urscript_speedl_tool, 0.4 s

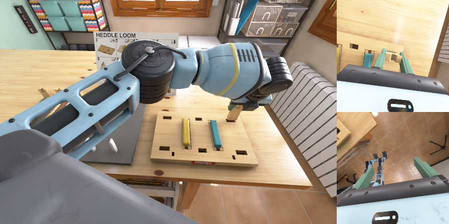R 449 205 0, 0 100 0, 91 0 -40, 110. L 265 376 402, 3 91 42, 100 0 -6, 35. Base. Head 24 45. Camera 474, 0 71 71, 100 0 0

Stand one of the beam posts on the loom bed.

speedl(in_tool([0.000, 0.000, 0.000, 0.00, 0.00, 0.00]), a=5) # right
rq_move(0) # right
speedl(in_tool([-0.026, 0.001, 0.059, 0.00, 0.00, -0.01]), a=5) # left
rq_move(255) # left
set_base([0.000, 0.000, 0.000])
set_head([0.00, 0.00])
